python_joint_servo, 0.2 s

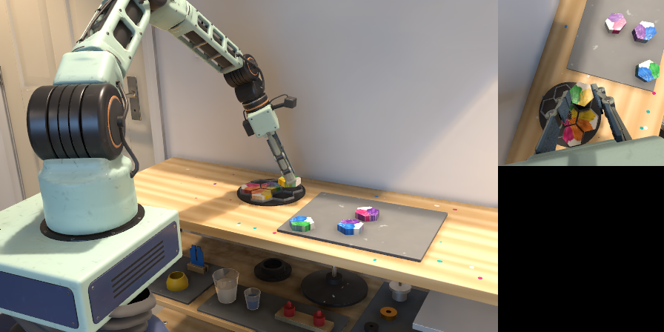R joints -22 58 -31 78 7 41 67, 667 -62 79, 16 -34 -93, -91 -41 0, 48. Torso joints 406. Camera -521 -522 531, 85 41 -32, 42 -91 -5
arm.servo_j([-0.380, 1.011, -0.535, 1.363, 0.124, 0.708, 1.166])
arm.gripper.move(0.048)
torso.move(0.406)

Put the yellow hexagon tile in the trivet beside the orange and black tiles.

arm.servo_j([-0.411, 1.095, -0.592, 1.241, 0.176, 0.855, 1.376])
arm.gripper.move(0.040)
